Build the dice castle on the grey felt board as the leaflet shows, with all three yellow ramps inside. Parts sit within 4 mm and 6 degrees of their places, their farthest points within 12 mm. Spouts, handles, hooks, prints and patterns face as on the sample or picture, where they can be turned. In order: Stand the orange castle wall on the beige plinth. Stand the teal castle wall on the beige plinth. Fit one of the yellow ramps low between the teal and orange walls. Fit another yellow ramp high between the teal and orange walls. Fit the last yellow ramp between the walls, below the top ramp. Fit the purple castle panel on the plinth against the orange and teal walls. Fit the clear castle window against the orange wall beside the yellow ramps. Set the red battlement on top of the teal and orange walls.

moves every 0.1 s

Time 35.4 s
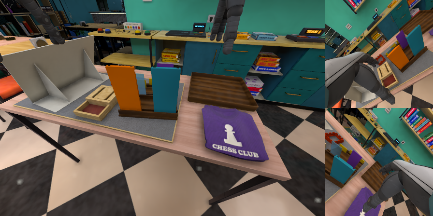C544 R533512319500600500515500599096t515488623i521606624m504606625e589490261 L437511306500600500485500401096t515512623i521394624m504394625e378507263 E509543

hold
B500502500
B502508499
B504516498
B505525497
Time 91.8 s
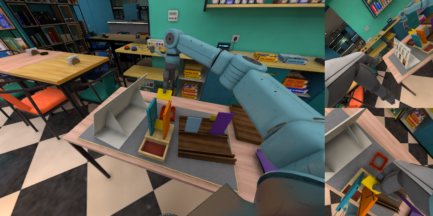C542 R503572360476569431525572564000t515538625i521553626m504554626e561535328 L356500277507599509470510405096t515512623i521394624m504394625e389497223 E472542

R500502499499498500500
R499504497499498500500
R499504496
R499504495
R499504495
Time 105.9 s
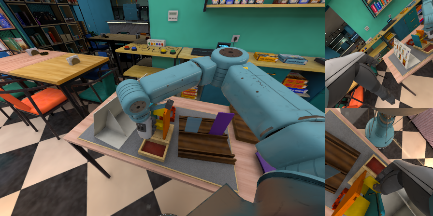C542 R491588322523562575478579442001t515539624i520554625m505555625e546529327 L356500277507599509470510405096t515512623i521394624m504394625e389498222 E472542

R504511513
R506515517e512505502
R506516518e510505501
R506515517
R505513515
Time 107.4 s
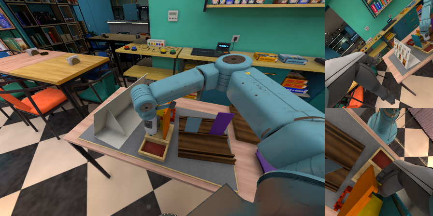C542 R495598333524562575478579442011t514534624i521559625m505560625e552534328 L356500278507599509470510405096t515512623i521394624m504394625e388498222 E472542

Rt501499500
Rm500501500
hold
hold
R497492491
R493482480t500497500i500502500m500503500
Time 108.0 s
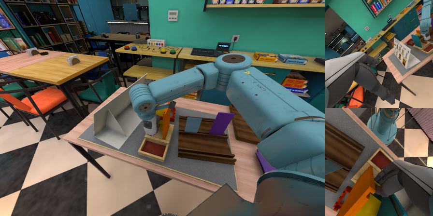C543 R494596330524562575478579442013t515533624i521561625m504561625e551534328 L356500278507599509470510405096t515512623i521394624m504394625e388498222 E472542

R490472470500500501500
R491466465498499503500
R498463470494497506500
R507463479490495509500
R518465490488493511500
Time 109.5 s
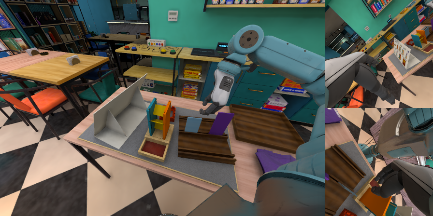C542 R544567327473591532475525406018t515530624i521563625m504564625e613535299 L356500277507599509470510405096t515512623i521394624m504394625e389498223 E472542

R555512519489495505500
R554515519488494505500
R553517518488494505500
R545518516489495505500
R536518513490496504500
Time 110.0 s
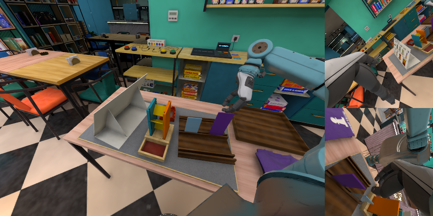C542 R569575334461591510483503402018t515530624i521563625m504564625e618537292 L356500277507599509470510405096t515512623i521394624m504394625e389498222 E472542

R523516509493496502500
R513514506496498500500
R505509503498499499500
hold
hold
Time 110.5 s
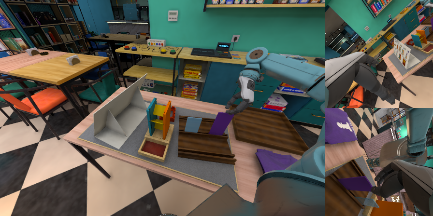C542 R574580336459591503486497401018t515530624i521563625m504564625e616538295 L356500277507599509470510405096t515512623i521394624m504394625e389498222 E472542

hold
R500508501
R500516501501499499500
R500518500
R500516500t500502500i500497500m500497500
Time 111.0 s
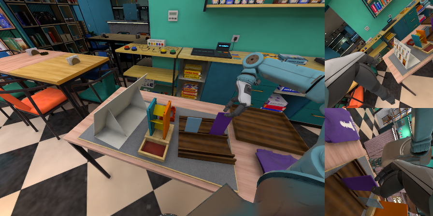C542 R574585336460592503487498401018t515530624i521563625m504564625e616538295 L356500277507599509470510405096t515512623i521394624m504394625e389498222 E472542

R500513500t500504500i500495500m500495500
R500510500i500495500
Rt500504501i500494500m500495500
Ri500494500m500495500
Rt500504500i500494500m500495500
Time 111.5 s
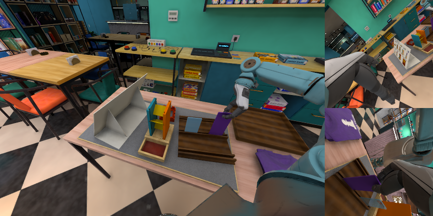C542 R574589336460592504486498401006t515535625i521555626m504556625e616539295 L356500277507599509470510405096t515512623i521394624m504394625e389498222 E472542

Rt500506500i500494500m500495500
Rt500506500i500497500m500495500
Rt500505498i500496498m500499499
R500497500t501510496i500493497m500499498
R500493500t502514494i499490495m500497497
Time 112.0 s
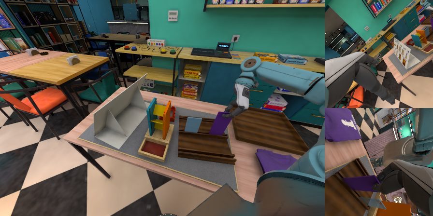C542 R574588336460592504486498401001t515538625i521553626m504554625e616539295 L356500277507599509470510405096t515512623i521394624m504394625e389498222 E472542

R500487500
R500483500i499489496
R500483500
R500486500
R500491500
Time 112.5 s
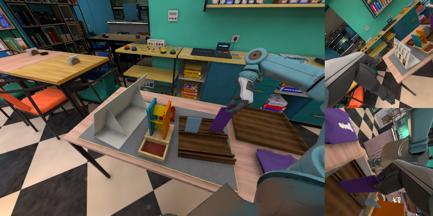C542 R574580336460592504486498401000t515538624i522552626m504554625e616538295 L356500277507599509470510405096t515512623i521394624m504394625e389498222 E472542

R500496500
hold
hold
R496489502499501500500
R490478506499503500500
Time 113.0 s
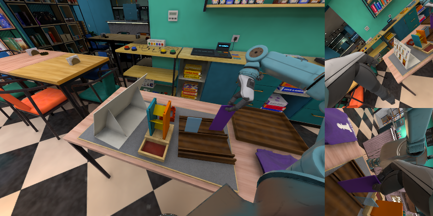C542 R573577337460592503485497401000t515538624i522552626m504554625e616538295 L356500277507599509470510405096t515512623i521394624m504394625e389498222 E472542

R479470511499505500500
R470467514498507500500
R464466515498507499500e481492524
R462466515498506500500e478489524
R460466514499505500500
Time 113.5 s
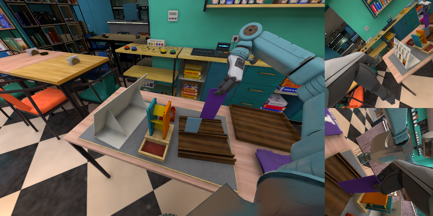C542 R557560344461592505475494403000t515538624i522552626m504554625e608535305 L356500278507599509470510405096t515512623i521394624m504394625e388498222 E472542

R459468513499505500500
R458468512499505500500
R458468510499505500500
R458469508499505500500
R457469506499504500500e470482516
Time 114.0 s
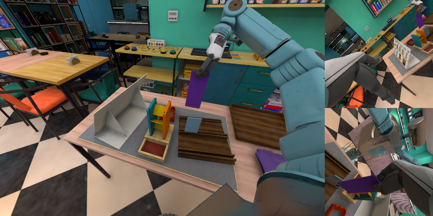C542 R535543350462592506466493406000t515538624i522552626m504554625e593529317 L356500278507599509470510405096t515512623i521394624m504394625e388498222 E472542

R456470505
R456470503
R455472501
R455474499
R456479496
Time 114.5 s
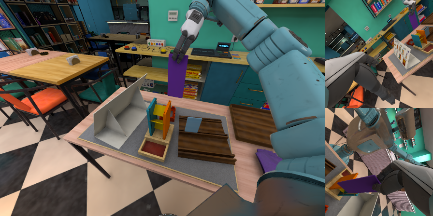C542 R512529350463593506466492406000t515538624i522552626m504554625e573519323 L356500277507599509470510405096t515512623i521394624m504394625e389498223 E472542

R459485495e472488501
R468498495e482494501
R478509495
R488514497
R495512499
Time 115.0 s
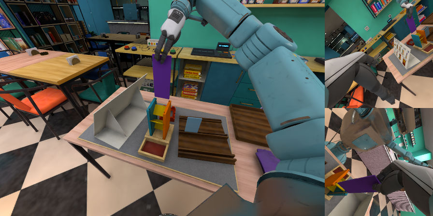C543 R499530348463593506466493406000t515538624i522552626m504554625e564517324 L356500277507599509470510405096t515512623i521394624m504394625e389498222 E472542

R499508500
hold
hold
hold
R501501500
R502502500500500501500
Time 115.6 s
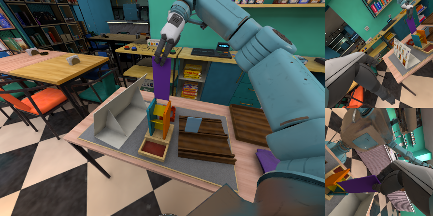C542 R499532348462592506466493406000t515538624i522552626m504554625e565519325 L356500277507599509470510405096t515512623i521394624m504394625e389498223 E472542

R502504500
R501506500
R500506500
R500506500
R500506500
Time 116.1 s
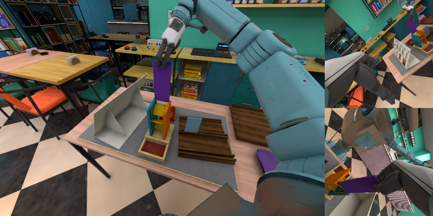C542 R499535348462592507466492406000t515538624i522552626m504554625e567520325 L356500277507599509470510405096t515512623i521394624m504394625e389498223 E472542

R500506500
R500504500
Rt503514495i498489495m500497499
hold
hold
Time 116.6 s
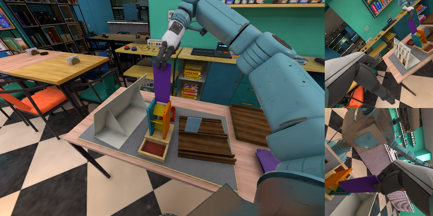C542 R499536348462592506466492406000t515538624i520552625m504554625e568521325 L356500277507599509470510405096t515512623i521394624m504394625e389498223 E472542

R500508501499500499500
R500518501
R500530501e510512500
R500537500
R501541500
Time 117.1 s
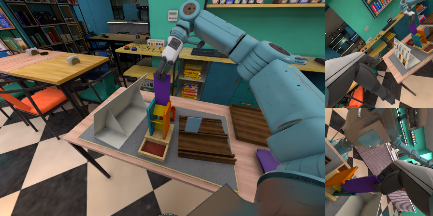C542 R499549348463593506466492406000t515538624i520552625m504554625e571526325 L356500277507599509470510405096t515512623i521394624m504394625e389497223 E472542

R500542500
R500542500
R500541500e509516498
R501539500e506514499
R500535500e504513499
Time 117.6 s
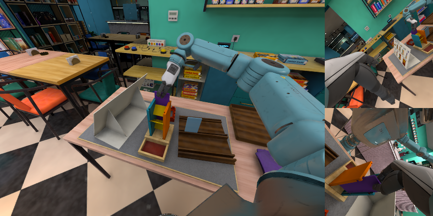C542 R499570348462592506466492406000t515538624i520552625m504554625e575536325 L356500278507599509470510405096t515512623i521394624m504394625e389498222 E472542

R500528500e503511499
R500521500
R500514500
R500508500t502510497i500492497
R500504500t501503499i500497499m500499500
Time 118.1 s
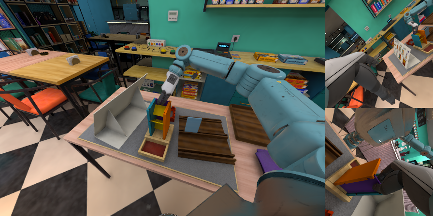C542 R499579348462593506466492406000t515538624i520552626m504554625e575540325 L356500278507599509470510405096t515512623i521394624m504394625e388498222 E472542

Rt500499500i500501500m500501500
Rt500499500i500501500m500501500
Rt500499500i500502500m500502500
Rt500498500i500502500m500503500
R500500500t500495500i499507500m500505500
Ri500507500m500505500
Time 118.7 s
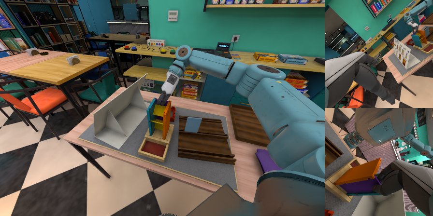C542 R499579348462593506466492406008t514534624i520556626m504558625e576540325 L356500278507599509470510405096t515512623i521394624m504394625e388498222 E472542

Rt501498500
Ri501502500
hold
hold
R500488500
R501477500t500498500i500503500m500502500
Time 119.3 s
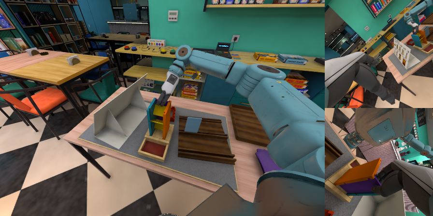C542 R499578348462593506466492407014t515532624i521561626m504561625e575540325 L356500278507599509470510405096t515512623i521394624m504394625e388498222 E472542

R503471499
R508474498m500502500
R520482496500498498500
R532492494500496496500e519493493
R542503492500494495500e525496490
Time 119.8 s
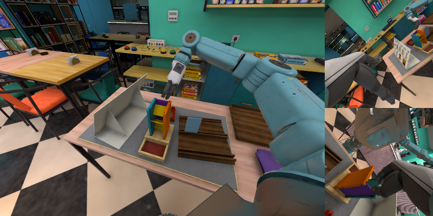C542 R507567347465593505468493406019t515530624i521564626m504564625e580535324 L356500278507599509470510405096t515512623i521394624m504394625e388498222 E472542

R547512491501494495500
R547520491501494495500
R544526491501494495500
R540531492501494494500
R536534492501494494500
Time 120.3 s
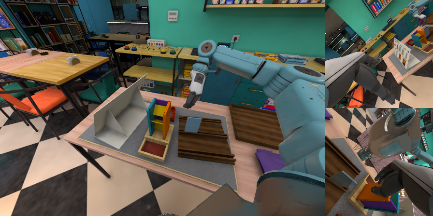C542 R530578342473596504478497403019t515530624i521564626m504564625e594538316 L356500278507599509470510405096t515512623i521394624m504394625e388499222 E472542

R528532493501494495500
R520527495501495497500
R512520497501497498500
R507514499
R502508499
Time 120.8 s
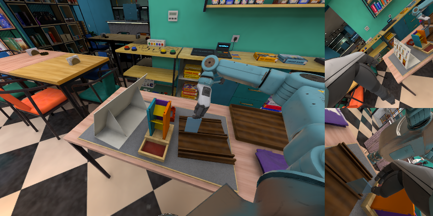C542 R540591340477597503484500401019t515530624i521564626m504564625e599542313 L356500278507599509470510405096t515512623i521394624m504394625e388498222 E472542

R500504500
hold
hold
hold
R500508501500499499500
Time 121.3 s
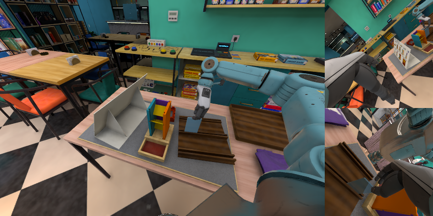C542 R540592340477597503484500401019t515530624i521564626m504564625e599542313 L356500278507599509470510405096t515512623i521394624m504394625e388498222 E472542

R500517501500498499500
R500521500e497503503
R500519500t500503500i500496500m500497500e498502502
R500515500500500500500t500506500i500494500m500495500
R500511500i500494500m500495500
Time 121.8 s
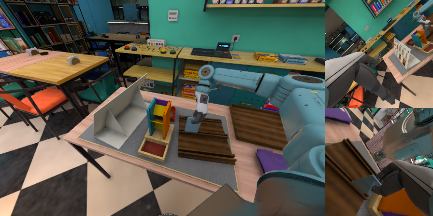C542 R541601340478598503486500401011t515534624i521560626m504560625e598543314 L356500277507599509470510405096t515512623i521394624m504394625e389497223 E472542

Rt500505500i500493500m500495500
Rt500505500i500494500m500495500
Rt500505500i500493500m500495500
Rt500505500i500496499m500495500
Rt500503499i500496498m500499499
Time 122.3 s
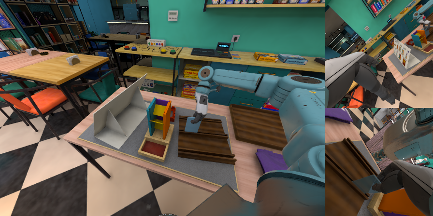C542 R541602340478598503486500401002t515537625i521554626m504554626e598544314 L356500277507599509470510405096t515512623i521394624m504394625e389497223 E472542

Rt501508497i500494498m500499499
R500497500t501513495i499491497m500497498
R500492500t501514495i499490496m500496498
R500486500t501514495i499489496m500495498
R500483500
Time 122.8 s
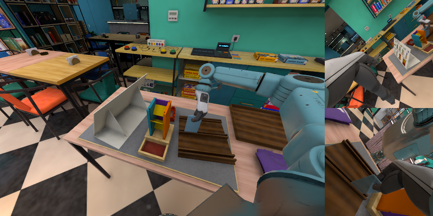C542 R541598340478598503486500401000t515539624i521553626m504554625e598543314 L356500277507599509470510405096t515512623i521394624m504394625e389497223 E472542

R500483500
R500486500m501496498
R500491500
R500496500
hold
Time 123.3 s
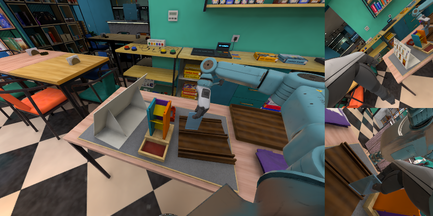C542 R541593340478598503486500401000t515539624i522553626m504554625e599541313 L356500277507599509470510405096t515512623i521394624m504394625e389497223 E472542

hold
R500488500
R500474499
R497460497500501500500
R494453494499502500500
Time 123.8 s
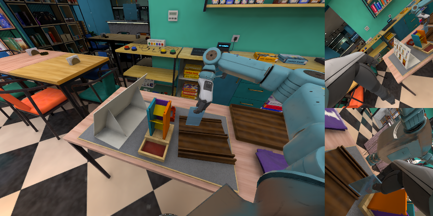C542 R540581339478598503485500401000t515539624i522553626m504554625e599539313 L356500277507599509470510405096t515512623i521394624m504394625e389497223 E472542

R491449491499502500500e497484502
R488449488499502500500e495483503
R485450487499503499500e493483504
R482451487499503500500
R478453487499503500500
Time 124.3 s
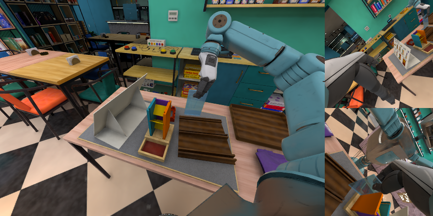C542 R533555333479598503481499402000t515539624i522553626m504554625e596531315 L356500277507599509470510405096t515512623i521394624m504394625e389497223 E472542

R475454488499503500500
R471456489499503500500
R467459490499503500500
R461465492499504500500e469478510
R456472495499504500500e464478509
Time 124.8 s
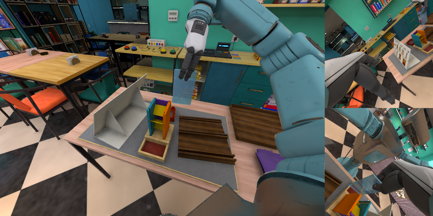C542 R515534328480598503475497403000t515539624i522553626m504554625e582522321 L356500278507599509470510405096t515512623i521394624m504394625e389498222 E472542

R452483499499504500500e463484508
R452495502499504501500e464491508
R459506505499504501500
R469513506499504500500
R481515504500503500500t503514495
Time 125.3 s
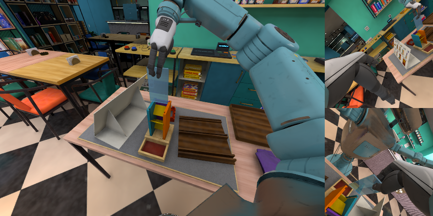C542 R495535330480598502468495405000t515539624i522553626m504554625e565517324 L356500278507599509470510405096t515512623i521394624m504394625e388498222 E472542

R491512503
R497507501500501501500
hold
R500501500
hold
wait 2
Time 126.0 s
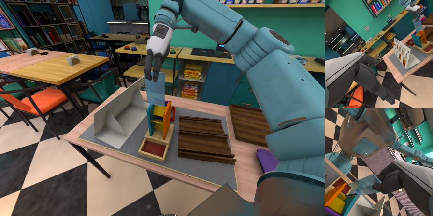C542 R493537330480598502467495406000t516539624i522553626m504554625e565519325 L356500278507599509470510405096t515512623i521394624m504394625e388498222 E472542

R504502501500499501500
R506506502499499502500
R504511502
R500514501499499501500
R498513500
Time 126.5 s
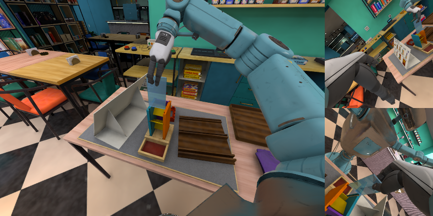C542 R494542331477597501469493405000t516539624i522553626m504554625e567522325 L356500278507599509470510405096t515512623i521394624m504394625e388498222 E472542

R498509499
R499505499
R499502500
hold
hold
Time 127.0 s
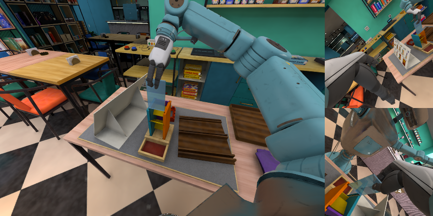C542 R494544331477597501469493405000t516539624i522553626m504554625e567524326 L356500278507599509470510405096t515512623i521394624m504394625e388498222 E472542

hold
R500503499e503498499
R499507499500501499500
R499508499
R499507500
R500506500
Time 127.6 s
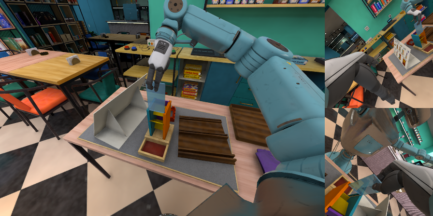C542 R494547330478598501468494406000t516539624i522553626m504554625e568524326 L356500277507599509470510405096t515512623i521394624m504394625e389498222 E472542

R500506500
hold
hold
hold
R501508500
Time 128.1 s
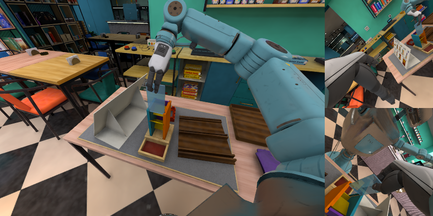C542 R494549330478598501468494406000t516539624i522553626m504554625e568525326 L356500277507599509470510405096t515512623i521394624m504394625e389498223 E472542

R501517500
R501528500
R500534500
R500538500e507514500
R500539500e505512500
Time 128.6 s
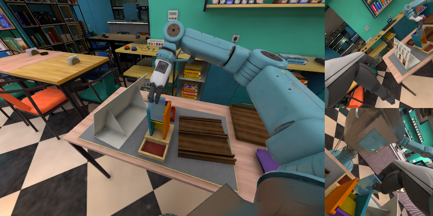C542 R494563330478598501468494406000t516539624i522553626m504554625e571531326 L356500277507599509470510405096t515512623i521394624m504394625e389498222 E472542

R500536500
R500532500
R500525500
R500519500
R500512500
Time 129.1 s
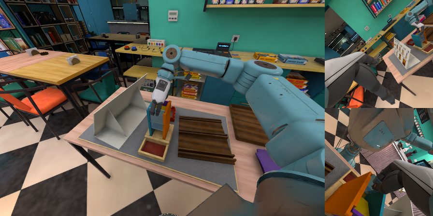C542 R494579330478598501468493406000t516539624i522553626m504554625e572538326 L356500278507599509470510405096t515512623i521394624m504394625e388498222 E472542

R501508500t501510497i499491497
R501504500t500504499i500497499m500499499
Rt500499500i500501500m500501500
R500501500t500499500i500502500m500502500
Rt500498500i500502500m500502500
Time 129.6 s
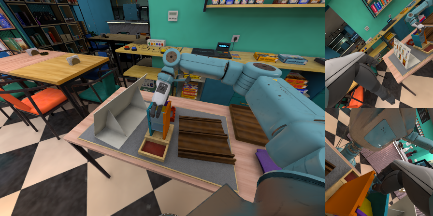C542 R494581330478598501468494406003t515537625i522555626m504556625e573539326 L356500278507599509470510405096t515512623i521394624m504394625e388498222 E472542

Rt500498500i500502500m500503500
Rt500495499i500507499m500505500
Rt500496500i499507499
hold
Rt500499500i499502500
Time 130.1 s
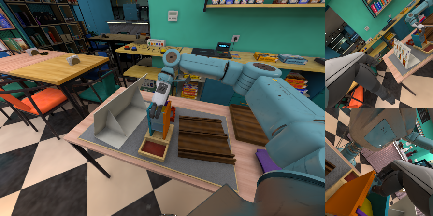C542 R494581330478598501468494406014t515532625i521562625m504561625e572539326 L356500278507599509470510405096t515512623i521394624m504394625e388498222 E472542

hold
Ri500499500
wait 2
R500490500
R500479500
R500471500
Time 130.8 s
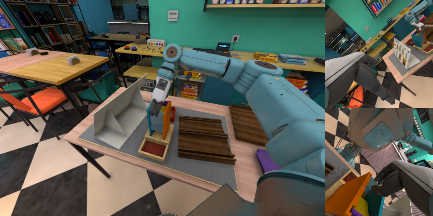C542 R494575330478598501468494406014t515532624i521561625m504561625e572537326 L356500278507599509470510405096t515512623i521394624m504394625e388498222 E472542

R500469500e498484500
R500472500
R500479500
R499489500
hold
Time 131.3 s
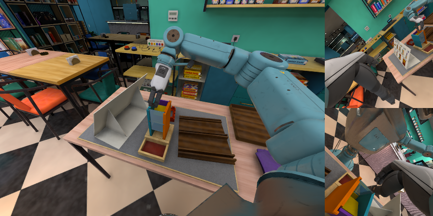C542 R494564330478598501468494406014t515532624i521561625m504561625e571532326 L356500277507599509470510405096t515512623i521394624m504394625e389498223 E472542

R500500500
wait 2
Rt500498501i500504501m500501500
Rt499483503i501522501m499512502
Rt499459499i501546495m499535500
Rt500443487i500558484m500554491
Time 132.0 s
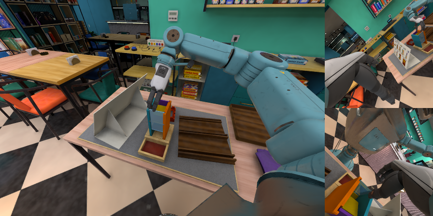C542 R494565330478598501468494406068t514506626i522594625m503584627e571532326 L356500277507599509470510405096t515512623i521394624m504394625e389498222 E472542

Rt498451482i499542484m500554482
Rt498470483i499523487
Rt501486489i500510492
Rm500506496
hold
